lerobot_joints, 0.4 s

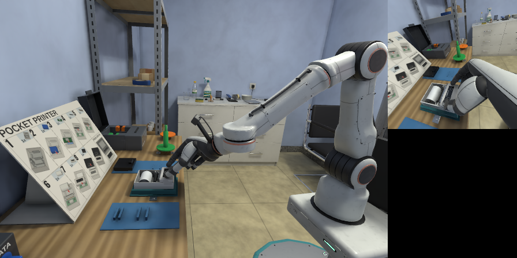R joints -3 8 118 -87 56 154, 670 -141 78, 69 -11 -72, -17 -98 -1, 31, tips 22 30 176, 22 103 178, 9 62 105, -14 57 94, -30 56 85. Torso joints 330. Camera 741 499 426, -22 -93 -30, -98 22 4
{"j1.pos": -2.8, "j2.pos": 8.0, "j3.pos": 118.4, "j4.pos": -87.2, "j5.pos": 55.6, "j6.pos": 153.6, "grip.pos": 23, "thumb_x.pos": 22.4, "thumb_y.pos": 29.8, "thumb_z.pos": 176.5, "index_x.pos": 22.1, "index_y.pos": 102.9, "index_z.pos": 178.2, "middle_x.pos": 9.1, "middle_y.pos": 61.7, "middle_z.pos": 105.1, "ring_x.pos": -13.7, "ring_y.pos": 56.8, "ring_z.pos": 94.0, "little_x.pos": -30.0, "little_y.pos": 55.7, "little_z.pos": 84.6, "t1.pos": 329.6}

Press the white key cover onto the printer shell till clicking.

{"j1.pos": -2.7, "j2.pos": 9.3, "j3.pos": 118.8, "j4.pos": -87.8, "j5.pos": 54.8, "j6.pos": 155.3, "grip.pos": 23, "thumb_x.pos": 21.1, "thumb_y.pos": 29.6, "thumb_z.pos": 176.5, "index_x.pos": 20.4, "index_y.pos": 103.6, "index_z.pos": 178.1, "middle_x.pos": 8.9, "middle_y.pos": 61.8, "middle_z.pos": 105.1, "ring_x.pos": -13.9, "ring_y.pos": 57.5, "ring_z.pos": 93.6, "little_x.pos": -29.9, "little_y.pos": 55.9, "little_z.pos": 83.9, "t1.pos": 329.0}
